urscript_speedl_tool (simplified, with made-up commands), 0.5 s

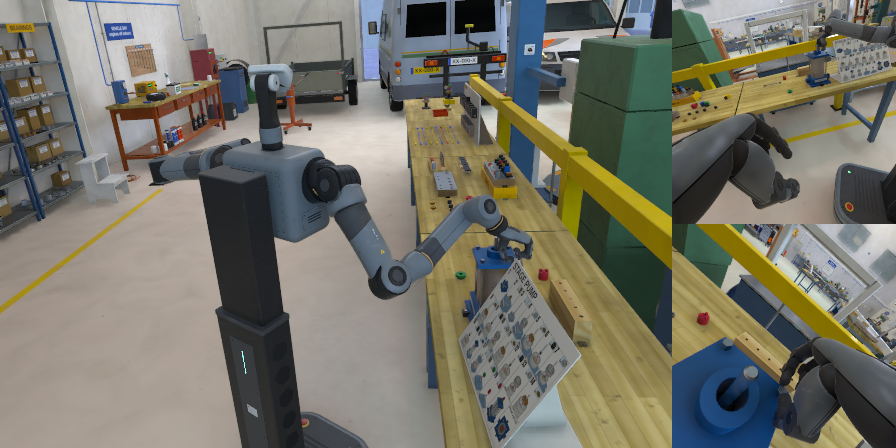R 494 709 1334, 7 100 1, 100 -7 1, 2, tips 17 32 107, 25 57 108, 6 44 72, -13 40 64. L -323 650 1864, 1 91 -42, -100 0 -2, 15, tips 17 -24 124, 25 -69 125, 6 -44 75, -13 -40 67. Base. Camera 933, -3 38 92, 100 7 0

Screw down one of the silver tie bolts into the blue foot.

right: speedl(in_tool([0.003, 0.002, -0.001, 0.00, 0.09, -1.30]), a=5)
right: rq_move(230)
right: set_thumb([0.000, -0.007, 0.000])
right: set_index([0.000, 0.012, 0.001])
right: set_middle([0.000, 0.000, 0.003])
right: set_ring([0.000, 0.000, 0.000])
left: speedl(in_tool([0.000, -0.002, 0.000, 0.00, 0.00, 0.00]), a=5)
left: rq_move(213)
left: set_thumb([0.000, 0.000, 0.000])
left: set_index([0.000, 0.000, 0.000])
left: set_middle([0.000, 0.000, 0.000])
left: set_ring([0.000, 0.000, 0.000])
set_base([0.000, 0.000, -0.002])
